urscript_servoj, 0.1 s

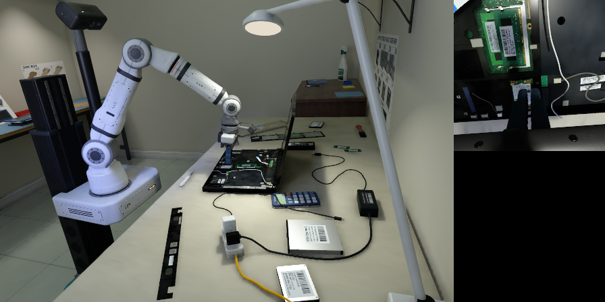R joints -25 27 105 3 56 13, 498 212 49, -14 -2 -99, 18 -98 0, 4. Torso joints 325. Base. Camera 962 -798 505, -39 85 -35, 92 39 -9
servoj([-0.4340, 0.4640, 1.8268, 0.0460, 0.9847, 0.2250])
rq_move(246)
set_torso([0.325])
set_base([0.000, 0.000, 0.0000])

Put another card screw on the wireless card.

servoj([-0.4338, 0.4864, 1.8388, 0.0475, 0.9504, 0.2220])
rq_move(240)
